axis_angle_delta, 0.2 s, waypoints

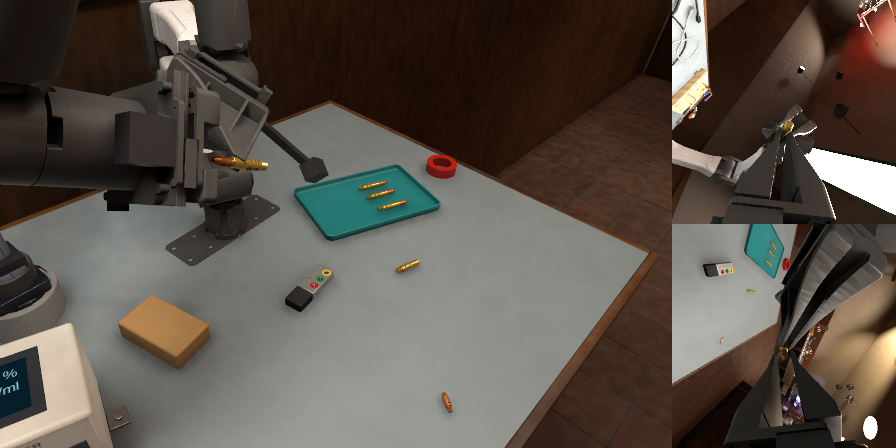R 292 114 307, 21 89 -41, -36 46 81, 19. L 286 144 295, 60 -79 15, 34 41 85, 9. Camera 584 -111 527, -46 64 -62, 79 62 5

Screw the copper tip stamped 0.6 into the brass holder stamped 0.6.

right position: 0.0 0.1 -0.1; rotation: -0.09 -0.88 0.47 25.2
left rotation: -0.15 0.07 0.99 0.1; gripper: 0.4
